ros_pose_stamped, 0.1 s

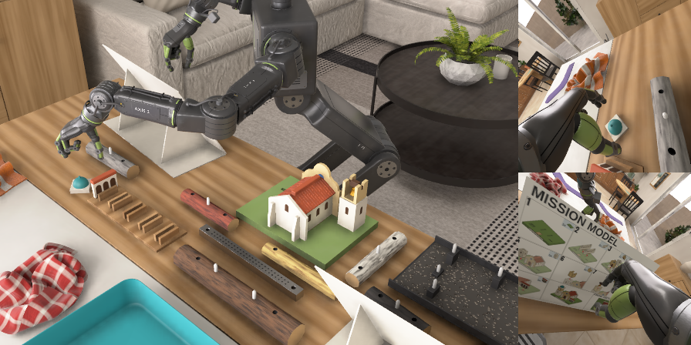R 366 59 980, 1 0 -100, 94 34 1, 22, tips 15 21 124, 15 73 125, 6 43 74, -10 40 66, -21 39 60. L 641 340 862, -1 0 -100, -96 29 1, 84, tips 15 3 124, 23 -96 125, 7 -96 125, -10 -40 66, -21 -39 60. Base. Camera 314 1806 1789, -9 -82 -57, -99 11 0
right_pose: {position: {x: 0.3655, y: 0.0591, z: 0.9803}, orientation: {x: 0.573, y: 0.819, z: 0.004, w: 0.003}}
right_gripper: {position: 0.0218}
right_thumb: {thumb_x: 0.0146, thumb_y: 0.0211, thumb_z: 0.1242}
right_index: {index_x: 0.0150, index_y: 0.0728, index_z: 0.1254}
right_middle: {middle_x: 0.0065, middle_y: 0.0431, middle_z: 0.0739}
right_ring: {ring_x: -0.0098, ring_y: 0.0403, ring_z: 0.0657}
right_little: {little_x: -0.0213, little_y: 0.0393, little_z: 0.0595}
left_pose: {position: {x: 0.6409, y: 0.3398, z: 0.8624}, orientation: {x: 0.595, y: -0.804, z: -0.003, w: 0.002}}
left_gripper: {position: 0.0839}
left_thumb: {thumb_x: 0.0150, thumb_y: 0.0028, thumb_z: 0.1243}
left_index: {index_x: 0.0235, index_y: -0.0964, index_z: 0.1255}
left_middle: {middle_x: 0.0067, middle_y: -0.0958, middle_z: 0.1254}
left_ring: {ring_x: -0.0096, ring_y: -0.0404, ring_z: 0.0660}
left_little: {little_x: -0.0214, little_y: -0.0390, little_z: 0.0596}
base: {forward: 0.0000, left: 0.0000, turn_left: 0.000}

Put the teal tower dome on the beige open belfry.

right_pose: {position: {x: 0.3654, y: 0.0591, z: 0.9802}, orientation: {x: 0.573, y: 0.819, z: 0.004, w: 0.003}}
right_thumb: {thumb_x: 0.0146, thumb_y: 0.0205, thumb_z: 0.1242}
right_index: {index_x: 0.0150, index_y: 0.0733, index_z: 0.1254}
right_middle: {middle_x: 0.0065, middle_y: 0.0432, middle_z: 0.0742}
right_ring: {ring_x: -0.0098, ring_y: 0.0402, ring_z: 0.0656}
right_little: {little_x: -0.0211, little_y: 0.0393, little_z: 0.0596}
left_pose: {position: {x: 0.6521, y: 0.3505, z: 0.8440}, orientation: {x: 0.653, y: -0.757, z: -0.003, w: 0.003}}
left_gripper: {position: 0.0838}
left_thumb: {thumb_x: 0.0151, thumb_y: 0.0024, thumb_z: 0.1242}
left_index: {index_x: 0.0234, index_y: -0.0966, index_z: 0.1254}
left_middle: {middle_x: 0.0067, middle_y: -0.0960, middle_z: 0.1254}
left_ring: {ring_x: -0.0097, ring_y: -0.0404, ring_z: 0.0659}
left_little: {little_x: -0.0210, little_y: -0.0390, little_z: 0.0592}
base: {forward: 0.0000, left: -0.0001, turn_left: 0.000}
